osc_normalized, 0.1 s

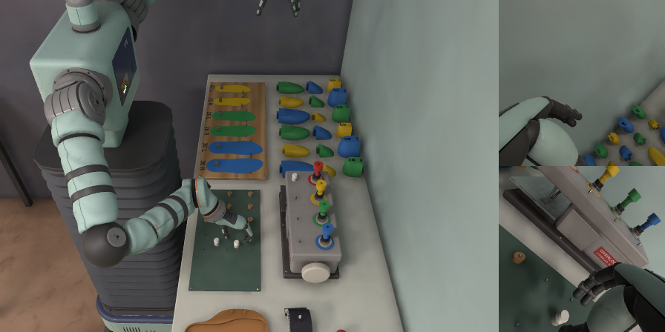R 366 -269 890, 0 0 -100, 99 -16 0, 34, tips 12 16 104, 20 63 106, 5 63 105. L 471 143 1347, 0 0 -100, -100 0 0, 81, tips 13 10 103, 18 -89 104, 3 -90 105. Base. Camera 411 -997 1873, -1 72 -70, 100 1 0

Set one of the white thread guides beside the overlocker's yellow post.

[0.002, 0.003, -0.006, 0.000, 0.000, 0.000, 0.14, 0.000, 0.000, 0.000, 0.000, 0.000, 0.000, 0.000, 0.000, 0.000, 0.000, 0.000, 0.000, 0.000, 0.000, 0.000, -1.00, 0.000, 0.000, 0.000, 0.000, 0.000, 0.000, 0.000, 0.000, 0.000, 0.000, 0.000, 0.000]
